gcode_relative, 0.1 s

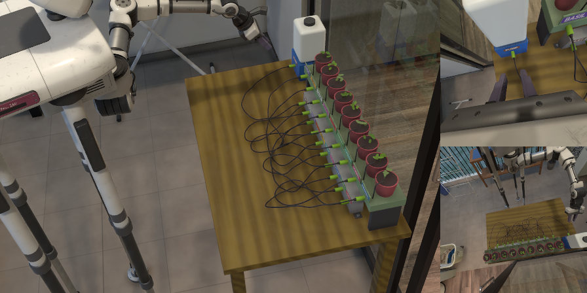R 872 185 163, 54 -19 -82, -32 -95 0, 29. Base. Camera 37 -1233 1335, 27 64 -72, 88 -47 -10

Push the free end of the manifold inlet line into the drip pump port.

G91 G1 X-6.2 Y2.2 Z9.5
